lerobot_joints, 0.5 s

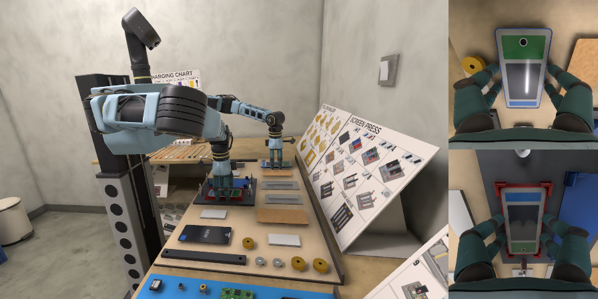R joints 92 27 -114 120 79 -69 6, 332 -50 33, 0 0 -100, 0 100 0, 55, tips 19 -35 131, 19 36 131, -19 36 131, -19 -36 131. L joints 75 46 -90 81 -99 78 -54, 531 258 25, 0 0 -100, 0 -100 0, 76, tips 19 46 131, 19 -46 132, -19 -47 131, -19 46 131. Torso joints 660. Base. Camera 494 -720 410, -21 93 -29, 98 19 -9
{"right_j1.pos": 92.3, "right_j2.pos": 26.6, "right_j3.pos": -114.1, "right_j4.pos": 120.4, "right_j5.pos": 79.4, "right_j6.pos": -68.9, "right_j7.pos": 5.5, "right_grip.pos": 50, "right_thumb_x.pos": 18.6, "right_thumb_y.pos": -35.4, "right_thumb_z.pos": 131.0, "right_index_x.pos": 18.6, "right_index_y.pos": 36.2, "right_index_z.pos": 131.2, "right_middle_x.pos": -18.6, "right_middle_y.pos": 36.1, "right_middle_z.pos": 131.2, "right_ring_x.pos": -18.6, "right_ring_y.pos": -35.6, "right_ring_z.pos": 131.1, "left_j1.pos": 75.1, "left_j2.pos": 45.7, "left_j3.pos": -90.0, "left_j4.pos": 81.5, "left_j5.pos": -98.8, "left_j6.pos": 77.9, "left_j7.pos": -53.6, "left_grip.pos": 68, "left_thumb_x.pos": 18.5, "left_thumb_y.pos": 45.9, "left_thumb_z.pos": 130.8, "left_index_x.pos": 18.6, "left_index_y.pos": -46.2, "left_index_z.pos": 131.5, "left_middle_x.pos": -18.6, "left_middle_y.pos": -46.5, "left_middle_z.pos": 131.5, "left_ring_x.pos": -18.6, "left_ring_y.pos": 46.2, "left_ring_z.pos": 131.3, "t1.pos": 660.4, "forward.pos": 0.0, "left.pos": 0.0, "turn_left.pos": 0.0}

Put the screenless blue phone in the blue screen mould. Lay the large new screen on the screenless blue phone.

{"right_j1.pos": 95.6, "right_j2.pos": 30.1, "right_j3.pos": -114.0, "right_j4.pos": 123.9, "right_j5.pos": 81.8, "right_j6.pos": -69.5, "right_j7.pos": 4.4, "right_grip.pos": 68, "right_thumb_x.pos": 18.6, "right_thumb_y.pos": -46.1, "right_thumb_z.pos": 130.9, "right_index_x.pos": 18.6, "right_index_y.pos": 47.0, "right_index_z.pos": 131.2, "right_middle_x.pos": -18.6, "right_middle_y.pos": 46.8, "right_middle_z.pos": 130.6, "right_ring_x.pos": -18.6, "right_ring_y.pos": -46.4, "right_ring_z.pos": 131.2, "left_j1.pos": 75.2, "left_j2.pos": 45.9, "left_j3.pos": -90.0, "left_j4.pos": 81.9, "left_j5.pos": -98.9, "left_j6.pos": 77.9, "left_j7.pos": -53.3, "left_grip.pos": 47, "left_thumb_x.pos": 18.5, "left_thumb_y.pos": 35.9, "left_thumb_z.pos": 131.2, "left_index_x.pos": 18.6, "left_index_y.pos": -35.3, "left_index_z.pos": 131.1, "left_middle_x.pos": -18.6, "left_middle_y.pos": -35.3, "left_middle_z.pos": 131.1, "left_ring_x.pos": -18.6, "left_ring_y.pos": 34.3, "left_ring_z.pos": 130.9, "t1.pos": 660.4, "forward.pos": 0.0, "left.pos": 0.0, "turn_left.pos": 0.0}
